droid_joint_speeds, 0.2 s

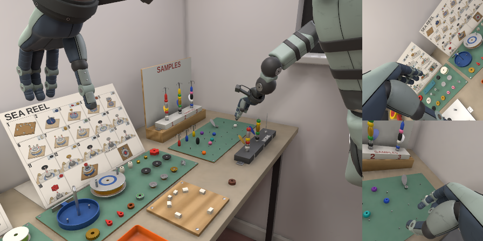R joints 132 32 29 113 53 23 48, 555 -293 897, 36 21 -91, 51 -86 0, 15, tips 13 20 105, 12 59 105, 5 37 59, -8 34 54. L joints 162 16 -65 68 -70 -44 6, 436 504 1197, -1 0 -100, -100 0 1, 81, tips 13 10 103, 18 -89 104, 3 -89 105, -11 -90 102. Torso joints 669. Base. Camera 107 697 1294, 56 -75 -36, -81 -59 -3

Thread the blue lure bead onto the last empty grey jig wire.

[-0.64, -0.31, 0.04, -0.97, -0.39, -0.15, -0.32, 0.81, 0.000, 0.000, 0.000, 0.000, 0.000, 0.000, 0.000, 0.000, 0.006, 0.000, 0.001, 0.005, 0.00, 0.00, 0.00, 0.00, 0.00, 0.00, 0.00, 0.00, 0.000, 0.000, 0.000, 0.000, 0.000, 0.000, 0.000, 0.000, 0.000, 0.000, 0.000, 0.000, 0.000, 0.000, 0.000, 0.00]
